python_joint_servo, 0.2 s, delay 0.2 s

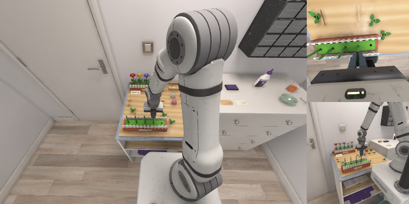R joints -26 21 133 0 26 26, 396 165 160, 0 0 -100, 2 -100 0, 7. Torso joints 587. Base. Head 2 51. Camera -1 152 793, 63 2 -78, 3 -100 0
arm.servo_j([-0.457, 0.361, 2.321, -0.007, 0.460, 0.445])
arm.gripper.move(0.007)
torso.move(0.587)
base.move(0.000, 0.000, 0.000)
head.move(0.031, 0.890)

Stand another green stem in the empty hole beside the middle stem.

arm.servo_j([-0.455, 0.417, 2.322, 0.001, 0.411, 0.436])
arm.gripper.move(0.000)
head.move(0.029, 0.888)
